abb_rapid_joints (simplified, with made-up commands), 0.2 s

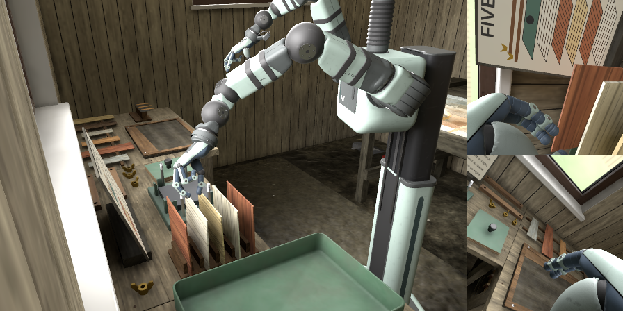R joints 157 -15 -62 117 -60 -17 -10, 438 -353 361, 0 0 -100, 100 0 0, 81, tips 13 -11 103, 20 89 104, 5 90 105, -9 34 56. L joints 122 5 19 76 56 -5 -16, 618 324 194, -17 48 -86, -93 -36 -2, 16, tips 13 -25 103, 20 -53 105, 5 -54 104, -9 -34 55. Torso joints 749. Base. Camera 569 1078 611, -6 -92 -40, -100 8 -3
T_ROB_R: MoveAbsJ [156.6,-14.8,-62.4,117.2,-60.1,-16.9,-9.9], v10, fine, tool0;
T_ROB_R: g_MoveTo 80.6;
T_ROB_R: Set_thumb [12.6,-10.6,103.2];
T_ROB_R: Set_index [19.7,88.9,104.3];
T_ROB_R: Set_middle [5.4,89.6,105.3];
T_ROB_R: Set_ring [-8.6,33.6,55.7];
T_ROB_L: MoveAbsJ [122.5,5.2,19.0,76.0,56.1,-4.7,-15.8], v10, fine, tool0;
T_ROB_L: g_MoveTo 16.0;
T_ROB_L: Set_thumb [13.3,-25.2,103.4];
T_ROB_L: Set_index [19.8,-53.5,104.6];
T_ROB_L: Set_middle [5.3,-54.1,104.4];
T_ROB_L: Set_ring [-8.6,-33.8,55.1];
Set_torso [748.7];
Set_base [0.0,0.0,0.0];

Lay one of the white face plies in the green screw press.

T_ROB_R: Set_thumb [12.5,-10.3,103.3];
T_ROB_R: Set_index [19.8,89.0,104.3];
T_ROB_R: Set_middle [5.5,89.6,105.3];
T_ROB_R: Set_ring [-8.7,33.6,56.4];
T_ROB_L: MoveAbsJ [122.1,5.3,19.1,76.4,55.9,-4.1,-15.2], v30, fine, tool0;
T_ROB_L: g_MoveTo 20.7;
T_ROB_L: Set_thumb [12.8,-22.5,104.7];
T_ROB_L: Set_index [20.6,-56.2,105.6];
T_ROB_L: Set_middle [5.3,-56.0,105.4];
T_ROB_L: Set_ring [-8.6,-33.8,54.8];
